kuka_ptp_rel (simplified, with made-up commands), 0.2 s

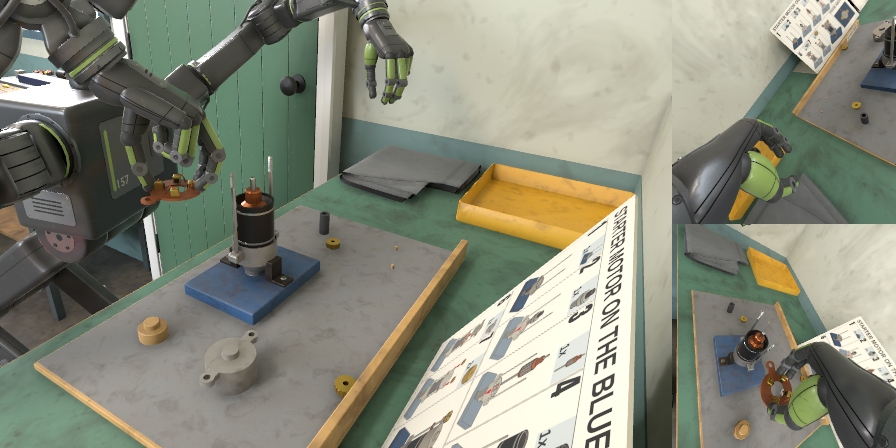R joints 106 70 -56 112 105 -98 19, 372 -282 216, 0 0 -100, 87 50 0, 41, tips 15 18 124, 24 73 126, 6 76 126, -10 42 56, -22 41 51. L joints -41 139 62 76 129 -69 -10, 529 209 240, 0 1 -100, -76 65 0, 33, tips 15 -23 125, 24 -70 125, 6 -71 125, -10 -40 66, -22 -39 59. Torso joints 255. Base. Camera 678 -728 427, -21 87 -46, 96 26 5

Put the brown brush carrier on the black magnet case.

R: PTP_REL {A1 2.17, A2 -7.80, A3 -0.46, A4 -3.33, A5 -2.23, A6 -1.71, A7 4.22}
R: GRIP(26.4)
L: GRIP(32.3)
